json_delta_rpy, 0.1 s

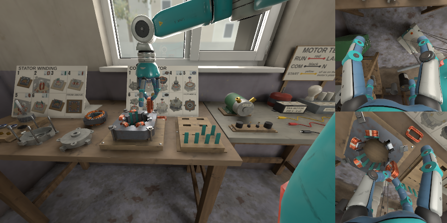R 508 -284 147, 0 1 -100, -82 -58 0, 6, tips 0 -9 122, 78 0 121, 0 10 123, -76 0 122. L 464 168 419, 0 0 -100, 0 -100 0, 126, tips 0 73 123, 73 0 123, 0 -73 123, -73 0 123. Head -41 26. Camera 146 -60 291, 67 -59 -44, -66 -75 0

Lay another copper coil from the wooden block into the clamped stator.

{"right": {"position": {"x": 3.3, "y": 7.9, "z": -8.6}, "rotation": {"roll": -0.3, "pitch": 0.3, "yaw": 3.3}, "grip": 0.00}}
